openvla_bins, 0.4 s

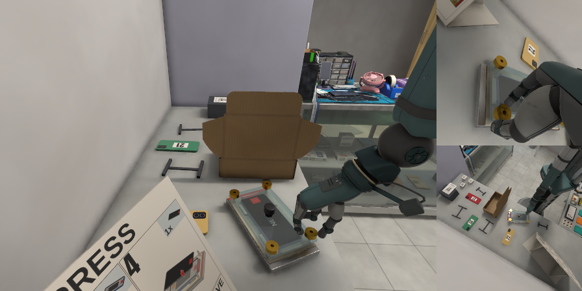R 195 178 506, 0 87 49, -99 -8 13, 15, tips 16 27 125, 15 69 125, 7 45 70. Base. Camera 452, 1 -87 -49

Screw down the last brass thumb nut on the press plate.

128 128 128 128 128 128 10 116 135 127 141 121 127 128 128 128 128 128 128
